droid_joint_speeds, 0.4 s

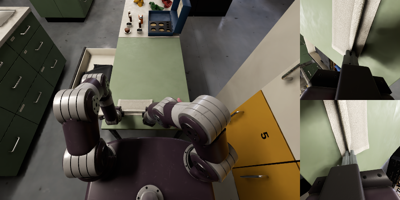R joints -41 35 94 37 -123 27 71, 412 4 153, 59 1 -80, 80 0 59, 4. L joints 4 48 64 81 0 -49 -94, 418 217 149, 59 5 -81, -81 1 -59, 5. Torso joints 835. Base. Head 0 60. Camera 9 1 1021, 50 0 -87, 0 -100 0

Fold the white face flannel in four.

[0.04, 0.01, -0.07, 0.03, 0.04, -0.05, -0.07, 0.72, 0.02, -0.01, -0.04, 0.00, -0.03, 0.08, 0.00, 0.74, 0.000, 0.000, 0.000, 0.000, 0.00, 0.00]
